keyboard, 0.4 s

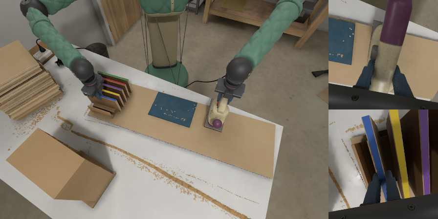R -367 738 506, 0 100 0, 35 0 94, 11. L 262 679 432, 0 100 0, 94 0 -35, 34. Base. Camera 1669, -3 87 49, 100 3 0

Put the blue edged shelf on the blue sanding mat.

R> r15 x11 L> x10
